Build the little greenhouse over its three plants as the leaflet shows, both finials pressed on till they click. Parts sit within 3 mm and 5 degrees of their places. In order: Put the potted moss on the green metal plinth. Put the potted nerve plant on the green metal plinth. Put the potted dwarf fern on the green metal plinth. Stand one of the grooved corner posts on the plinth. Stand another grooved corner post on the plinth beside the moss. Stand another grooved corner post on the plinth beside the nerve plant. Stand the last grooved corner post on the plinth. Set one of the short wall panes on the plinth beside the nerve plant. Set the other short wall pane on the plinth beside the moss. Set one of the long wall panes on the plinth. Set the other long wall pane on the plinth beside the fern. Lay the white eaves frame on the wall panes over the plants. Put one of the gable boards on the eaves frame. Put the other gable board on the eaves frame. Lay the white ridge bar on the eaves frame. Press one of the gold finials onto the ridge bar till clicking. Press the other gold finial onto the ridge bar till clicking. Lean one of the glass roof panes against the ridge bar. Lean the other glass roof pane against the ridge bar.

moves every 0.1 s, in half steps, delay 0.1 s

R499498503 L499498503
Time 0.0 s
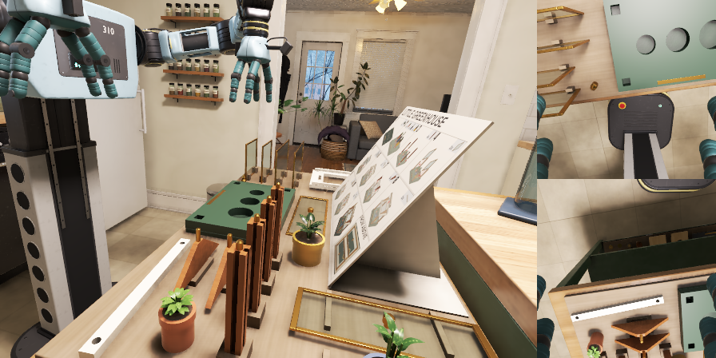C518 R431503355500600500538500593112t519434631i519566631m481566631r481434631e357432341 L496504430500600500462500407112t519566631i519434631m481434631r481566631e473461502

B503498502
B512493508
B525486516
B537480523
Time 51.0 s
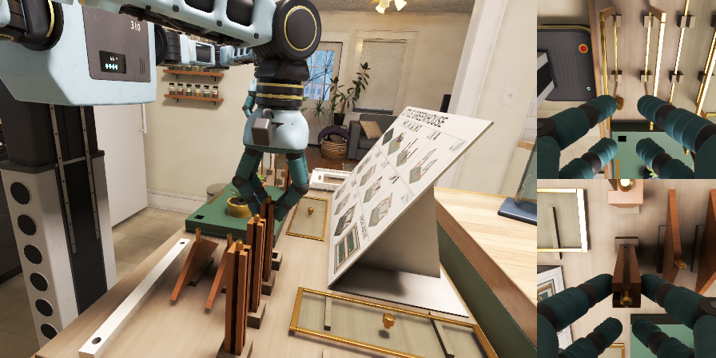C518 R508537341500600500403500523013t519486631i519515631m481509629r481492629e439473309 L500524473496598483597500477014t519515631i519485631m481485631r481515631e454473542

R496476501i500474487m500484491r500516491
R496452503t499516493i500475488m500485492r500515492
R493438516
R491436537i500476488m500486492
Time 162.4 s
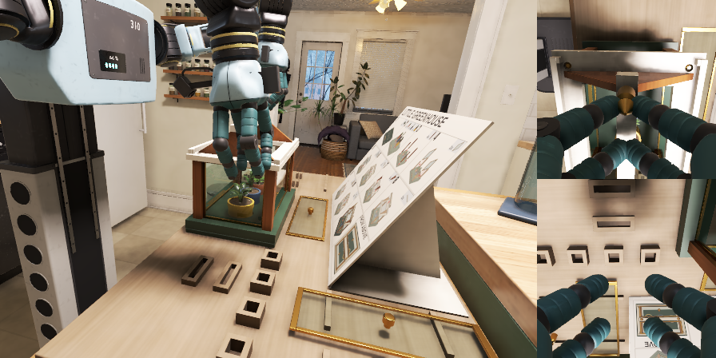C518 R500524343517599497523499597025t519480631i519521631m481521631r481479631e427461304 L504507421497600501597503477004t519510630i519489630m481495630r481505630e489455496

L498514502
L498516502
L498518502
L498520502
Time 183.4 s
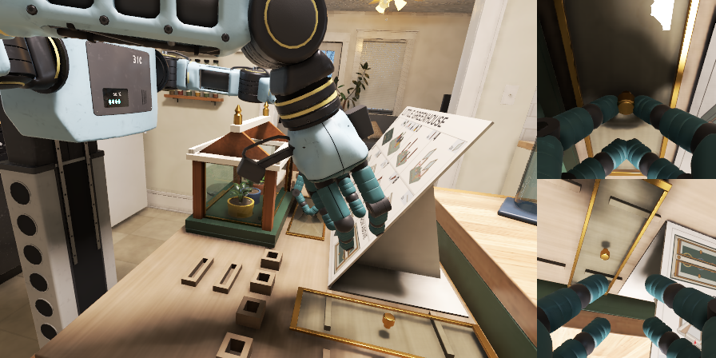C518 R535539320545589504495498600025t519480631i519521631m481521631r481479631e436485308 L534562399493597475597500476006t519511630i519488631m481495630r481505630e493495475

R556582494497554505500 L537372523500508502500
R534550505 L540352533500516502500
R516524507498518500500 L531344539501524504500
L513346542503536505500
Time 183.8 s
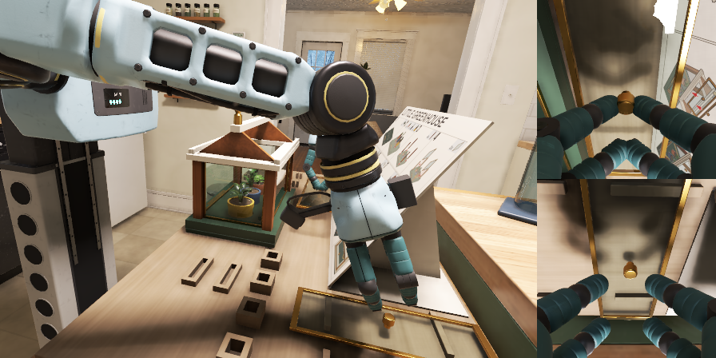C518 R544552317541591491523499597025t519480631i519521631m481521631r481479631e446488316 L540542403491597475596501471006t519511630i519488631m481495630r481505630e493487474

L494350542504544507500
L476360542506556509500
L458370542506564511500
L440384537509574512500
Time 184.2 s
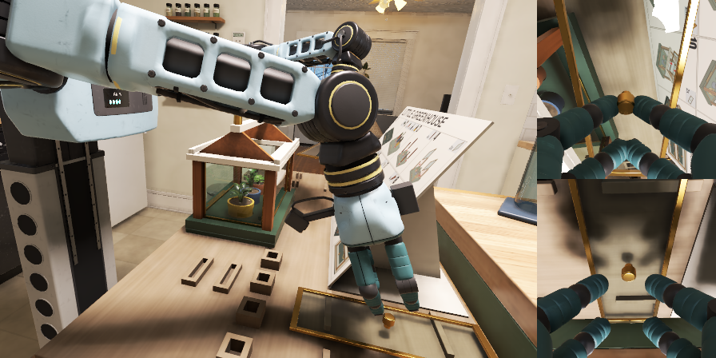C518 R544552317541591490525500597025t519480631i519521631m481521631r481479631e446488316 L540519410482596481586505448006t519511630i519488631m481495630r481505630e491477469

L427398534511580512500
L416414528515588511500e474442473
L409426523516592509500e468420482
L404438518518596508500e456406485
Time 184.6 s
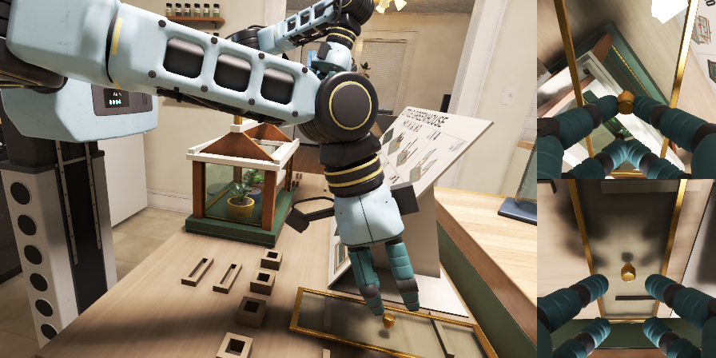C518 R544552318541591490525500597025t519480631i519521631m481521631r481479631e446488316 L529503415472596497555513417006t519511630i519488631m481495630r481505630e488468466

L401448517520596506500e450404484
L402458512522598506500e448420486
L406466508521598502500e453432489
L411474502520598500500e456444493
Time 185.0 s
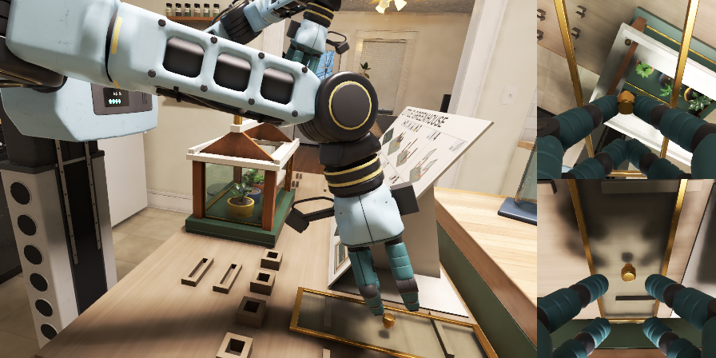C518 R544552317541591490525500597025t519480631i519521631m481521631r481479631e446488316 L514495417475594522505524403006t519511630i519488631m481495630r481505630e480453465

L416482497520598498500e451444492
L419488494519596494500e447444493
L423494492517596492500e440440494
L429498490514594491500e445448499
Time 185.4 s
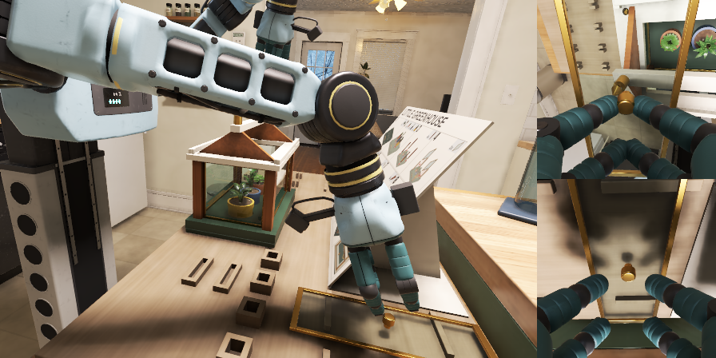C518 R544553318541591490525500597025t519480631i519521631m481521631r481479631e446488316 L501492417495591541455535418006t519511630i519488631m481495630r481505630e471443465

L436504489514592489500e452458506
L442510488512590487500e466468511
L448516484509588486500e473476518
L456522483507588484500e480482523
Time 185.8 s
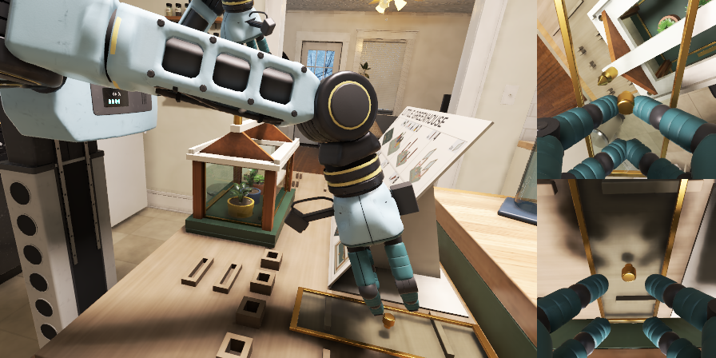C518 R544552317541591490525500597025t519480631i519521631m481521631r481479631e446488316 L492493415523587544424544453006t519511630i519488631m481495630r481505630e464437467

L461528482505584485500e486488523
L470536482503578485500e503496524
L476544483501570487500e515506521
L484554483500562490500t500477487i500537474e520510518
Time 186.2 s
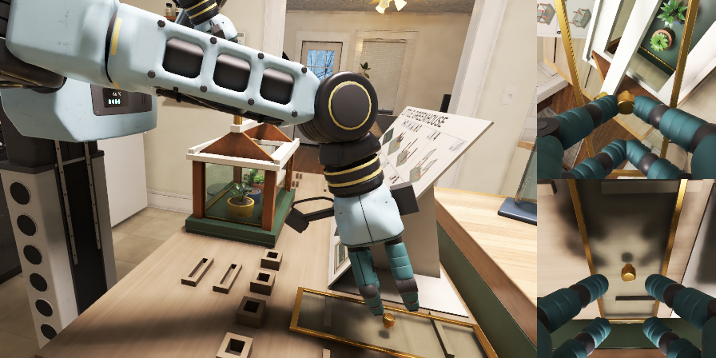C518 R544552318541591490525500597025t519480631i519521631m481521631r481479631e446488316 L487497412546583532415552489006t519511630i519488631m481495630r481505630e463435469

L489564486498552492500
L494570491499538494500
L495568495497524496500
L496550499
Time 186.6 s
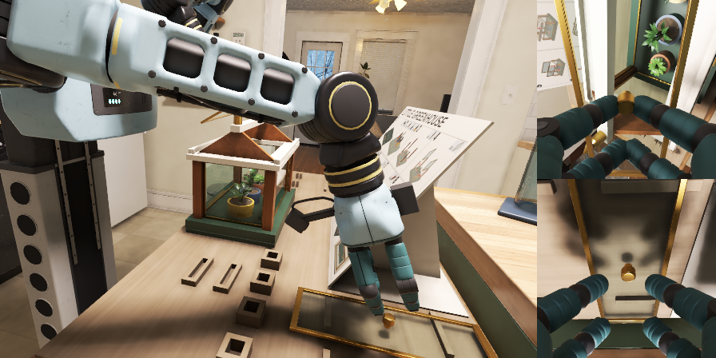C518 R544553318541591490525500597025t519480631i519521631m481521631r481479631e446488316 L486508408559579514419557517006t519511630i519488631m481495630r481505630e466438471

hold
hold
hold
hold
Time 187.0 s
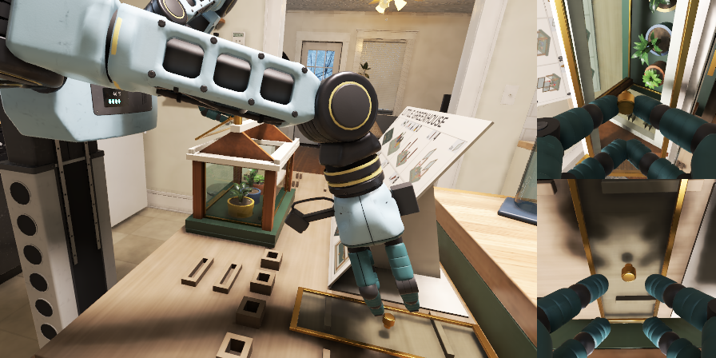C518 R544553317541591490525500597025t519480631i519521631m481521631r481479631e446488316 L485513408560579512420557519006t519511630i519488631m481495630r481505630e467438470

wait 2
L499502504499502496500
L499506506500504492500
L499508506500504492500
L497506505
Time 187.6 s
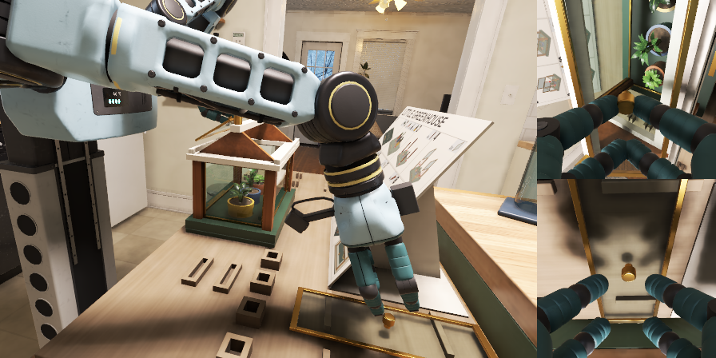C518 R544553317541591490525500597025t519480631i519521631m481521631r481479631e446488316 L486513408561579511421558520006t519511630i519488631m481495630r481505630e467438470

L497508505
L498510502
L498514502
L498516502
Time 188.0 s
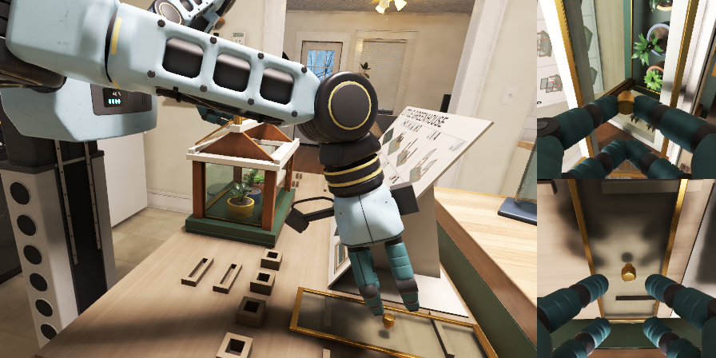C518 R544552317541591490525500597025t519480631i519521631m481521631r481479631e446488316 L486515408563577511423560521006t519511630i519488631m481495630r481505630e467438469

L496516503
L496514503
hold
L498504502
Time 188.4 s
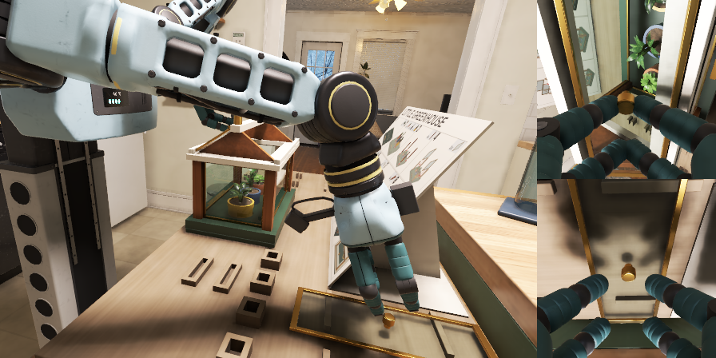C518 R544553318541591490525500597025t519480631i519521631m481521631r481479631e446488316 L485518408563577511423560521006t519511630i519488631m481495630r481505630e467439468

hold
hold
hold
R513514501 Lt500488495i500521490m500518490r500482490
R526530499 Lt500501500i500501500m500499500r500499500
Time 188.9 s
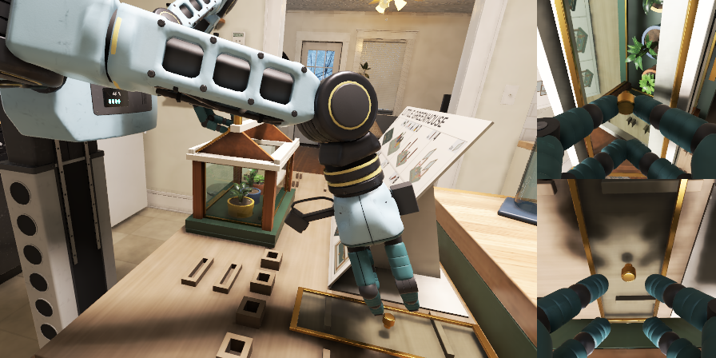C518 R544552317541591490525500597025t519480631i519521631m481521631r481479631e446488316 L485518408563577511423560521006t519511630i519488631m481495630r481505630e468439468

R532542497 Lt500502500i500498500m500498500r500502500
R528542498498498498500t500505500i500496500m500495500r500505500 L496496503t500504500i500496500m500496500r500504500
R516530499 L484482501t500507500i500492500m500490500r500511500
Rt500505500 L471464498500498500500t500509500m500489500r500511500
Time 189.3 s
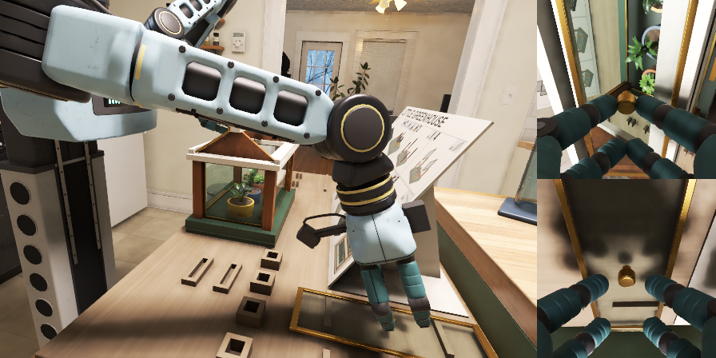C518 R549559317541591490524500597021t519482631i519520631m481519631r481481631e452493322 L485518408563577511423560521013t519515631i519485631m481492630r481508630e467439468

Rt500505500i500496500m500495500r500505500 L467458499498484502500t500505501i500497500
R496498503t500505500i500496500m500495500r500505500 L470462504499466506500t500501500r500505500e482490483
Rt500505500i500496500r500505500 L478466513498444511500m500497501
Rt500500499i500496500m500495500r500505500 L482466520499430515500t500502500i500497500m500495501r500505501
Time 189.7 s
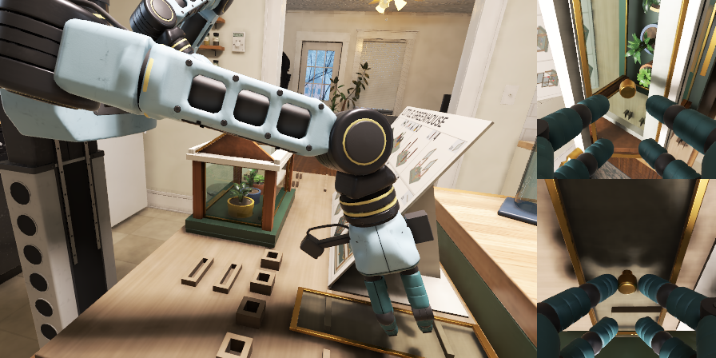C518 R550560317541590489524501597012t519487631i519515631m481513631r481487631e452494322 L481512408560578517420559512024t519521631i519480631m481482630r481518631e464437466

Ri500501500m500495500r500505500 L484466530495420515500
Rt500499500r500505500 L485468536495416515500t500505500i500495500m500494500r500506500
Rm500495500r500505500 L488472541493414516500e504500509
Ri500499500m500499500r500501500 L491476545491412516500t500504500i500495500m500495500r500505500e506500519
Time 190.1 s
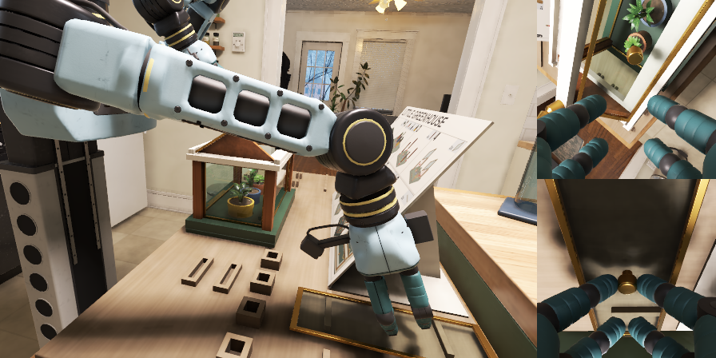C518 R550560317541590489524501597013t519486631i519515631m481508631r481493631e452494322 L478507413541584537418551475031t519524631i519477631m481476631r481523631e464437466

Rt500509497i500486495m500488494r500512494 L498480547489412515500
Rt500517491i500473486m500475484r500525484 L502484551486410513500t500504500i500495500m500496500r500505500
Rt500518490i500472484m500473482r500526482 L507490554486408511500
Rt500511494i500482491m500483490r500517490 L510494555484406510500t500505500i500496500m500495500r500505500e513504563
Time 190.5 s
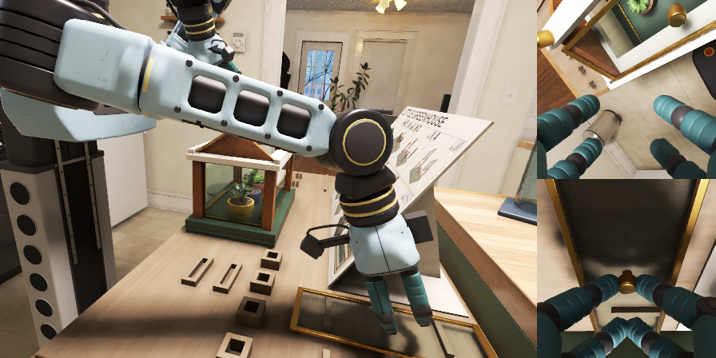C518 R550560317541590489524501597007t519489630i519513630m481505630r481495630e452494322 L477504421513589544437542435040t519528631i519472631m481472631r481528631e466437472

Rt500509496i500485493m500486492r500514492 L514500556483406506500t500503500e508502570
R496494503 L516504558482406504500t500504500i500495500m500495500r500505500e502504579
R488480502 L521510559482404502500t500503500e502508585
R476460501502498500500 L524512558480402500500t500505500i500494500m500495500r500505500e509522600
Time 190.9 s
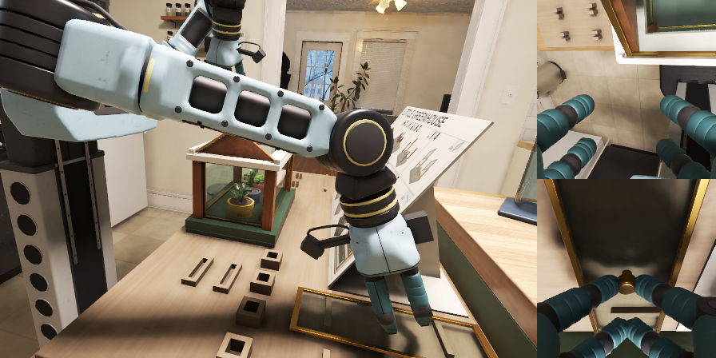C518 R550560317541590489524500597008t519488630i519513630m481506630r481495630e452493322 L479504429487593535478532408049t519533631i519468631m481467631r481533631e467438485

R445440501502494500500 L526516558481402496500e510534608
R415426502504490499500t500512495i500481491m500482490r500518490 L528520557480400494500t500505500i500495500m500494500r500505500e512550616
R387416507506484501500t500515494i500477489m500478487r500522487 L528524555482400492500e507560619
R374408512510478500500t500517492i500474486m500475484r500525484 L529526553483398489500t500505500i500495500m500494500r500506500e502570618
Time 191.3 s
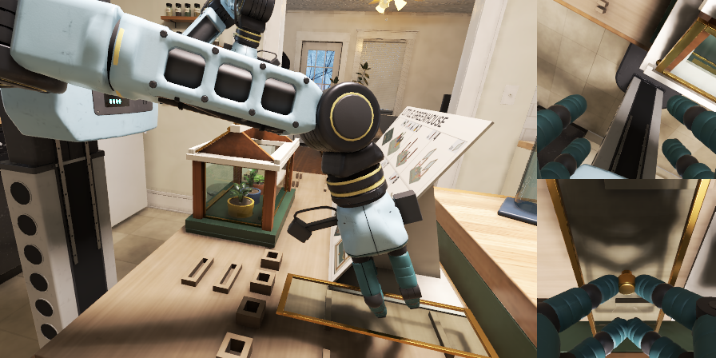C518 R544553317542590491521500598008t519488630i519513630m481506630r481495630e445489315 L483507437476596516525522406058t519537631i519463631m481463631r481537631e468442499

R379404525513470501500t500519490i500471483m500472481r500528481 L531526549485398487500t500505500i500495500r500505500e495576611
R389402535515464501500t500521488i500468479m500469477r500530477 L532528546487396484500e487580603
R411404551517458503500t500522488i500466478m500468476r500532476 L532528544490396482500m500498500e478572588
R430406564519452504500 L531528542492402483500e475564575
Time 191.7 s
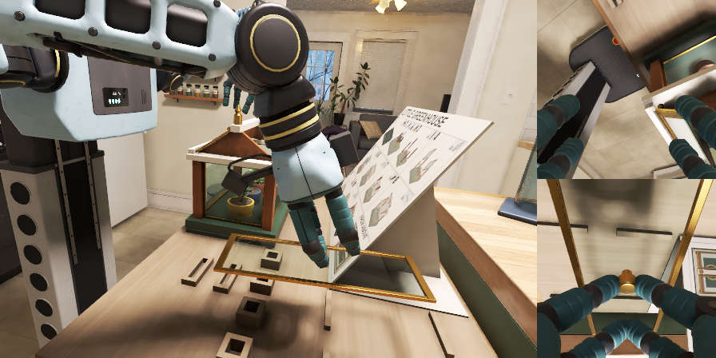C518 R525538320543590502508494600007t519489630i519512630m481505630r481495630e426483303 L488511444480598493574511433068t519543631i519458631m481458631r481542631e468454518

R451412578522446506500 L527522533495416485500e479552555
R468418590522442508500 L522518526498436488500
R485426605524436509500 L513510516500460492500
R500432618525432511500
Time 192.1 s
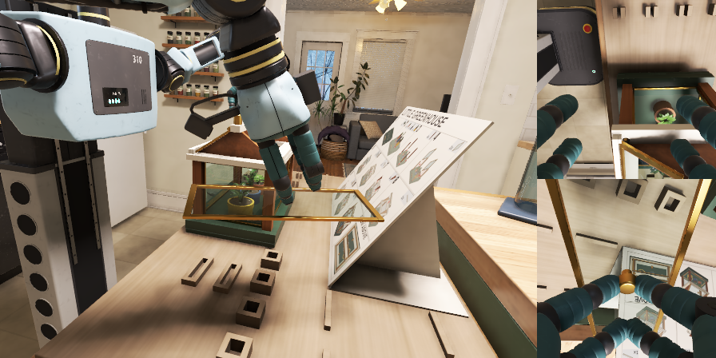C518 R515524332538590522481484597007t519489630i519512630m481505630r481496630e420481301 L494515450494598483597502477070t519543631i519457631m481457631r481543631e464463529

R511442632525428513500
R517450641526428515500
R519460649524428515500
R516470654522430518500
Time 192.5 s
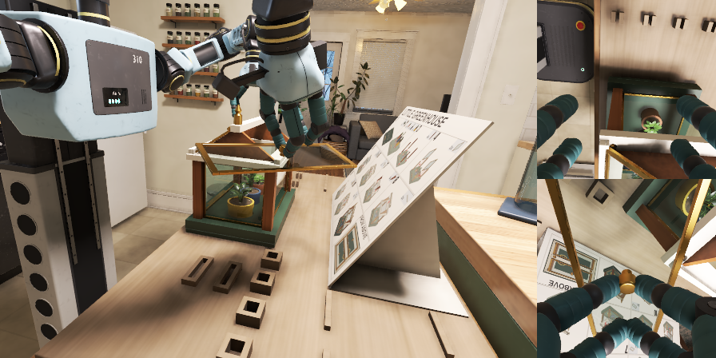C518 R516514355515587548445467577007t519489630i519512630m481505630r481496630e437479310 L495516451498598483599500485070t519543631i519457631m481457631r481543631e463464529

R510480657520430518500
R503488661519432521500
R492496659515434521500
R481504651512440520500
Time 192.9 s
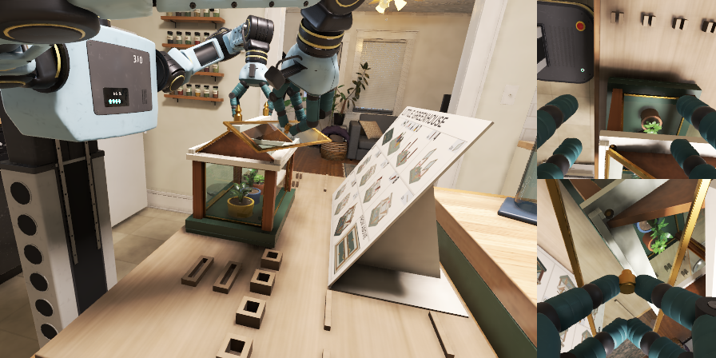C518 R518511380485581557425453546007t519489630i519512630m481505630r481496630e456479330 L495516451498599483599500485070t519543631i519457631m481457631r481543631e463464529

R473510624510450516500
R472512592507462513500
R478510552504476507500
R486504523
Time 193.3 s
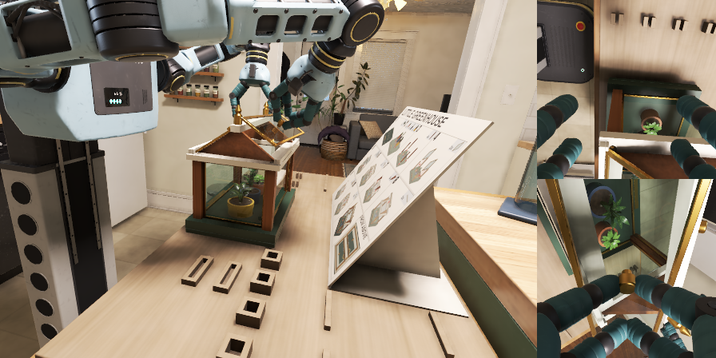C518 R515512399463576554420444524007t519489630i519512630m481505630r481496630e463481345 L495516451497598483599500485070t519543631i519457631m481457631r481543631e463464529

hold
hold
hold
hold
